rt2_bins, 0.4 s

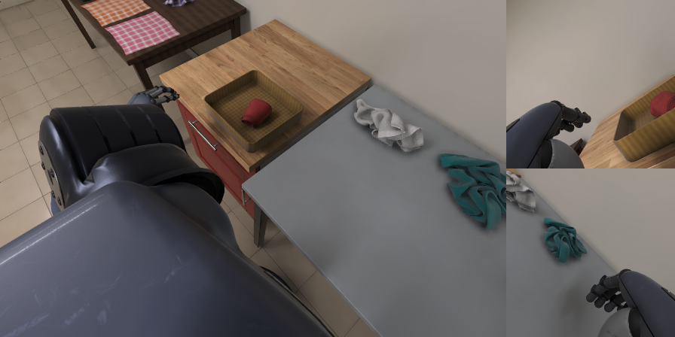R 476 -376 983, 17 5 -98, 95 25 17, 59, tips 15 10 125, 21 84 126, 4 84 126, -12 85 122, -27 87 109. L 226 624 916, 70 12 -70, -69 -12 -71, 96, tips 15 12 123, 21 -104 125, 4 -106 125, -13 -107 122, -28 -103 103. Base. Head 50 60. Camera 93 51 1468, 32 38 -87, 77 -64 0

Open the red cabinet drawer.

0 128 128 129 128 128 128 97 128 128 128 128 128 128 128 128 128 128 128 128 128 128 128 128 128 124 128 128 128 0 128 128 128 128 128 128 128 128 128 128 128 128 128 128 128 128 128 128 128 128
